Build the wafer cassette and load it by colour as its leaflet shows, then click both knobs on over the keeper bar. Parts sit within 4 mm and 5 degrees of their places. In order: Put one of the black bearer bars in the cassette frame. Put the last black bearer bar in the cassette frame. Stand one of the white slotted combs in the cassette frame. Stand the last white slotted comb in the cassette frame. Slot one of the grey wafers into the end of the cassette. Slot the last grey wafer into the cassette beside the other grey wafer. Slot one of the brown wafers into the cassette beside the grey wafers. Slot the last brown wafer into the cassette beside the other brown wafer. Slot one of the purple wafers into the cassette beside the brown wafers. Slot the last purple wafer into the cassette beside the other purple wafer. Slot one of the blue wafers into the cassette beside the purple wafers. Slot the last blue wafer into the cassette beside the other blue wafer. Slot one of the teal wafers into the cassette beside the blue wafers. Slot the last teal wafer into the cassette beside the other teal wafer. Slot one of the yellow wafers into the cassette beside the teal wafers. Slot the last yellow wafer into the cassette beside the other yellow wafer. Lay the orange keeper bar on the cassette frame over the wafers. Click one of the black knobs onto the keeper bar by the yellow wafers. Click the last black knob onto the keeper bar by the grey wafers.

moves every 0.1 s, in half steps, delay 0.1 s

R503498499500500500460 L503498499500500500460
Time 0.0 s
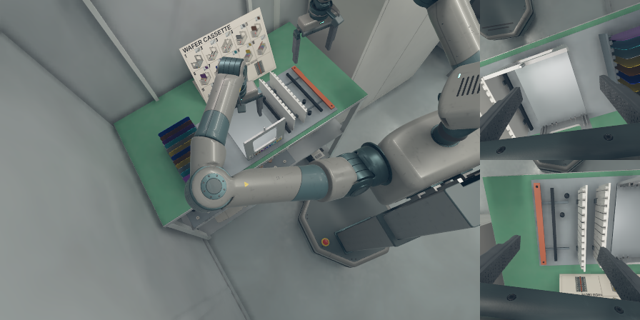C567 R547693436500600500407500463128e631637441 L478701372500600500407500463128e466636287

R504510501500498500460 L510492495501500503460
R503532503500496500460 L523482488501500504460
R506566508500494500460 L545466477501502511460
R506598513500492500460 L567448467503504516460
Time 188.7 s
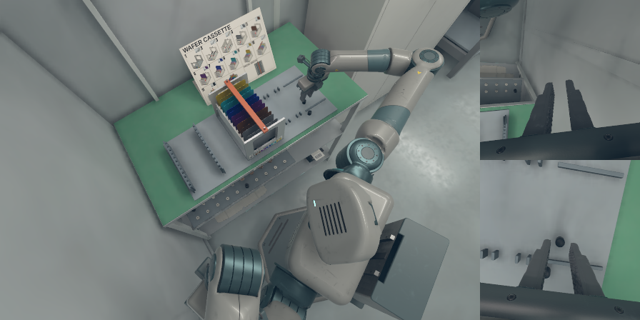C567 R548754430493599512584500554031e636685405 L460659234460590482446461426020e482596161

hold
hold
hold
R499508496
R497520495501502503500
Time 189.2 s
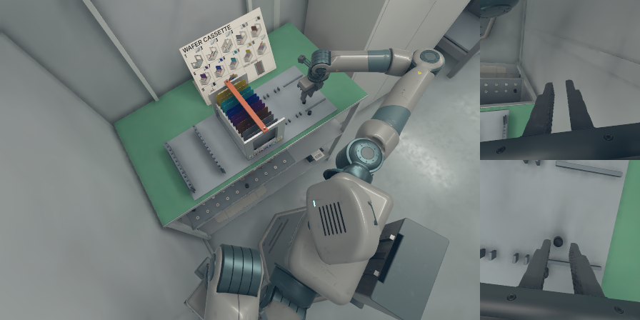C567 R549755430493599512584499554031e636685404 L459659234460590482446461426020e482596161

R495534496
R496542501
R496540501
R497534501500500500500
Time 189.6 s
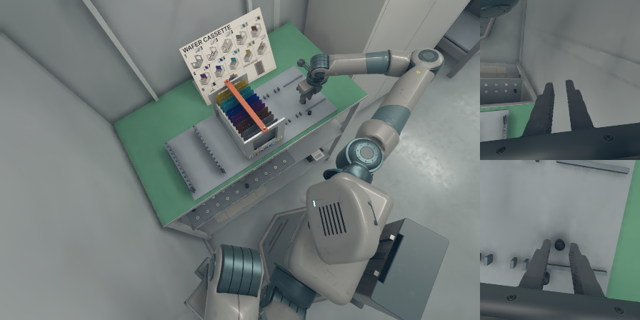C567 R548761430492599512585500553031e636685404 L459659234460590482446461426020e482596161

R498520499
hold
R501500498
R501498498500500500469
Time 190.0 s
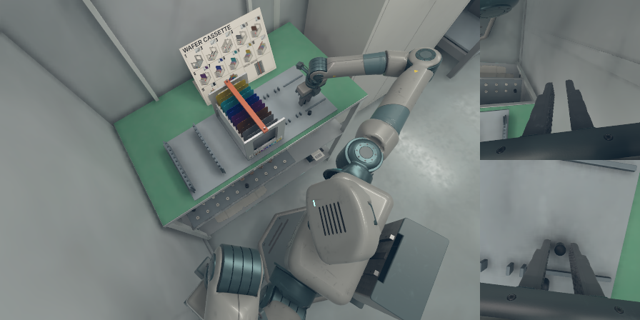C567 R548764430492599512585500553031e635685405 L459659234460590482446461426020e482596161

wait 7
R499496496
hold
hold
hold
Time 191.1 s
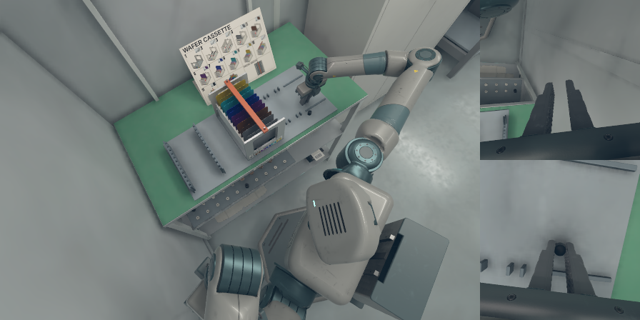C567 R548764430492599512585500553017e635685405 L459659234460590482446461426020e482596161

R501478498
R499454497
R492420498
R482394496
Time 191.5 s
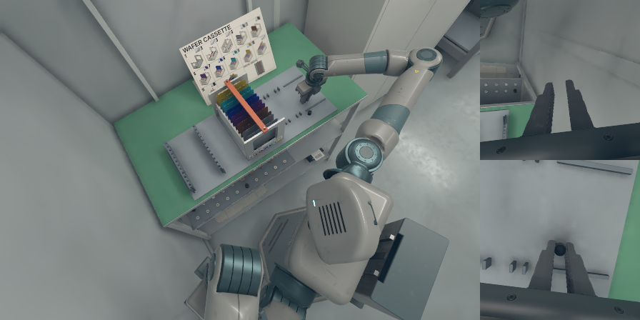C567 R547760430492599512585500553017e635685405 L459659234460590482446461426020e482596161

R459384497
R435388498
R412400499
R397410500
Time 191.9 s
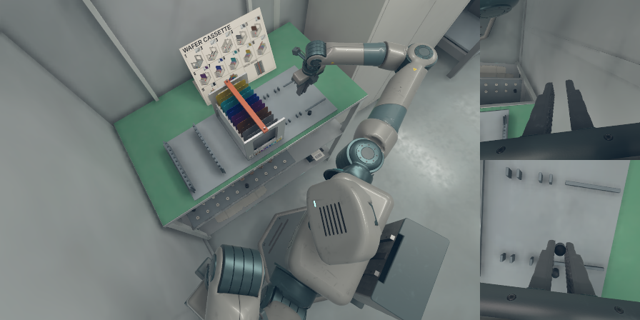C567 R540742430492599512585500553017e630683409 L460659234459590482446461426020e482596161

R389414500
R387416499e384462555
R387418497e382456548
R389418498e382450540
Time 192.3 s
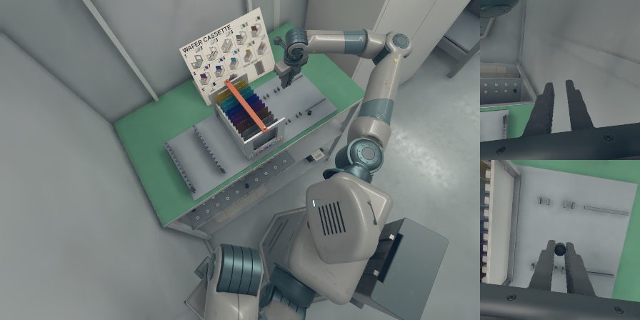C567 R524729431493599512585500553017e612679419 L459659234459590482446461426020e482596161

R389418500
R387418499
R382424500
R379432499
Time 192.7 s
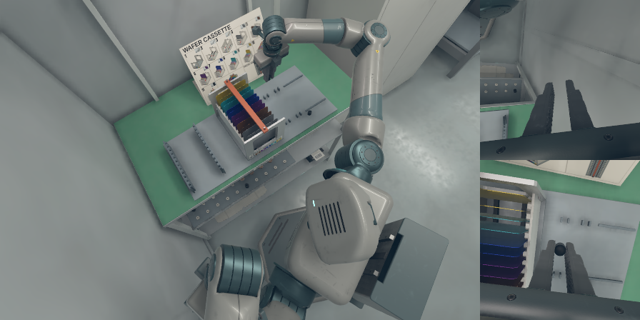C567 R502714431493599511585500553017e592670425 L459659234459590482446461426020e482595161

R374450499
R370466500
R365480501e370470494
R367490501e373474489
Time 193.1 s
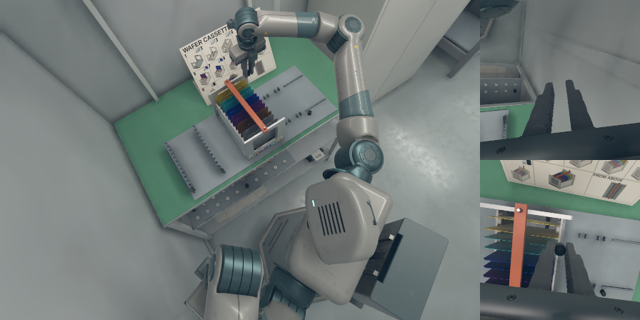C567 R484707431493599511585500553017e570664426 L459659234459590482446461426020e482595161

R384500500
R410510500
R444520499
R473526500
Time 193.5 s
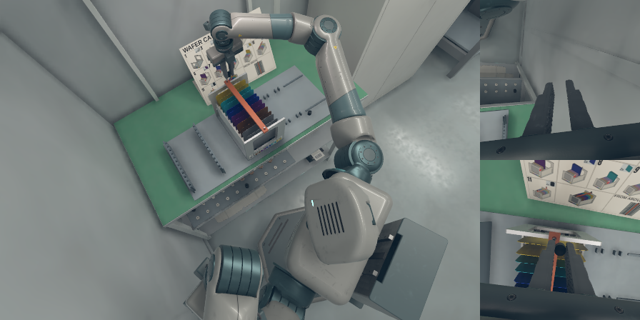C567 R462707431493599511585500553017e551660424 L459659234460590482446461426020e482595161

R492520499
hold
hold
hold
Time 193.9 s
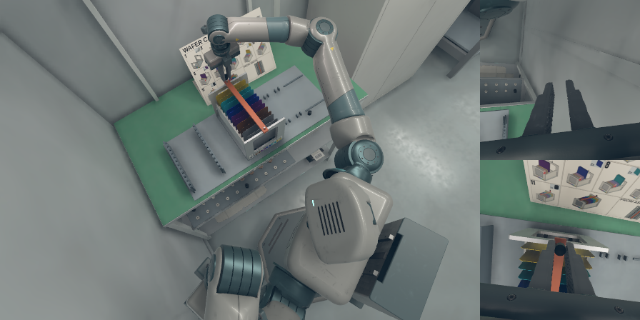C567 R460710431492599512585500553017e548662424 L459659234460590482446461426020e482595161

hold
R501502498
R503506499500498500500
R503510497
R503512497
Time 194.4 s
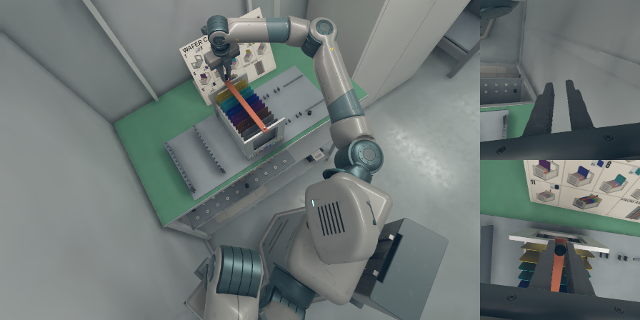C567 R460711431492599512584500554017e548662424 L459659234460590482446461426020e482595161

R501514498
R501514498
hold
hold
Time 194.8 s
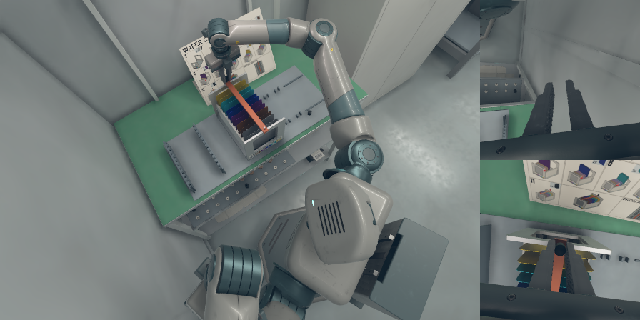C567 R460714431493599512584500554017e548663424 L459659234460590482446461426020e482595161

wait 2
R501504498
R501510498
R501516498
R501518498
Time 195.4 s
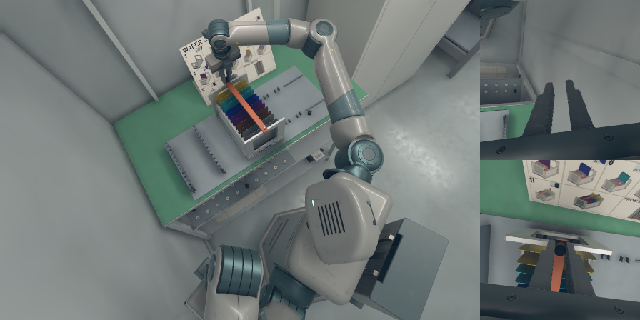C567 R460715431493599512584500554017e548664424 L459659234460590482446461426020e482595161

R501518498
R501522498
R501524498
R501520498
